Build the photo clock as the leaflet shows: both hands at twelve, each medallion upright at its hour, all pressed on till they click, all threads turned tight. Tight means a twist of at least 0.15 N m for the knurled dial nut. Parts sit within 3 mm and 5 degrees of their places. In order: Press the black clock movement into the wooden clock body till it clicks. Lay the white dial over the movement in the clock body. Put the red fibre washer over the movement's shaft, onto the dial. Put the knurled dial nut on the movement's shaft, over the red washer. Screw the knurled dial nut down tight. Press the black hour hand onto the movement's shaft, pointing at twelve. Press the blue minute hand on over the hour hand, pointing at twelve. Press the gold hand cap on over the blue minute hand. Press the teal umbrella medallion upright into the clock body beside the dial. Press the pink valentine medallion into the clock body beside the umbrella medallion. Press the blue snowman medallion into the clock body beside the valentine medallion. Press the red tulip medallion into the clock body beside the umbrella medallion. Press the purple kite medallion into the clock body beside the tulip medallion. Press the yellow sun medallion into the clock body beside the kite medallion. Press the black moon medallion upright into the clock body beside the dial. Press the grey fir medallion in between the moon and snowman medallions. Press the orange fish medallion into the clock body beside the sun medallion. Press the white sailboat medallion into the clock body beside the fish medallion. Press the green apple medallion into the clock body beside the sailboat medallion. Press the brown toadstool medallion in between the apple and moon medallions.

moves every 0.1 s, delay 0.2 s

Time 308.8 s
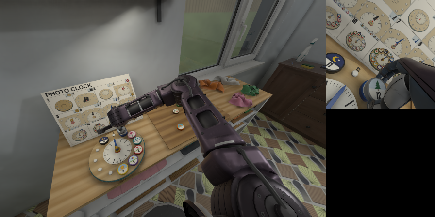C542 R435620338500600499473501596039t512512604i520564605m505563605r491535547l482535543e509551326

R477503497501522500500e458498478
R489500499501511500500e478496487
Re492499495
hold
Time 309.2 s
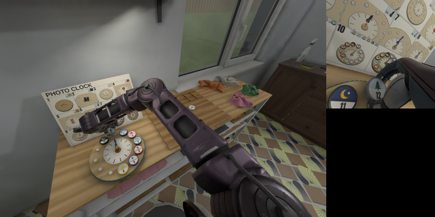C542 R428621337500600500499500600039t512512604i520564605m505563605r491535547l482535543e491550318

hold
hold
R501501498
R503509498
R506517499500501500500
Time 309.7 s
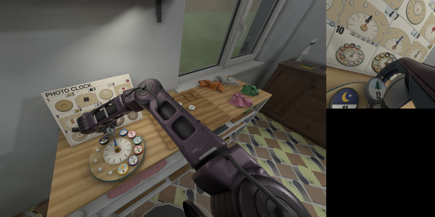C542 R427621338500600500499500600039t512512604i520564605m505563605r491535547l482535543e490550318

R505519499
R503513499
R500507498
hold
